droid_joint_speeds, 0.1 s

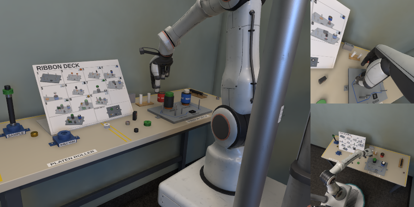R joints 20 3 114 -30 29 23, 612 -217 148, 5 -5 -100, 83 -55 6, 31, tips 21 30 176, 22 102 178, 9 62 106, -14 57 94, -30 56 85. Torso joints 428. Base. Camera -204 604 450, 67 -67 -32, -70 -71 5

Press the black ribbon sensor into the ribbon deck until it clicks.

[0.07, -0.03, 0.04, 1.01, -0.16, -1.29, 0.78, 0.000, 0.000, 0.000, 0.000, 0.000, 0.000, 0.000, 0.000, 0.000, 0.000, 0.000, 0.000, 0.000, 0.000, 0.000, 0.000, 0.000, 0.000, 0.00]
